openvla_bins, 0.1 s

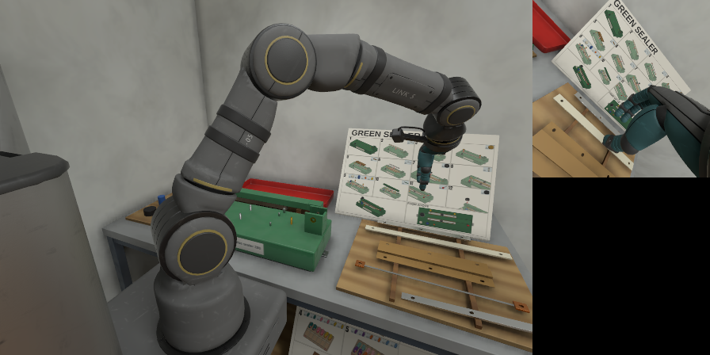R 357 10 614, 4 93 36, 45 -34 83, 32, tips 13 17 104, 18 61 105, 3 62 105. Base. Camera 437, -3 -94 -34

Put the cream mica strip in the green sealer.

137 141 137 128 129 129 102 128 128 128 128 128 128 128 128 128 128 128 128
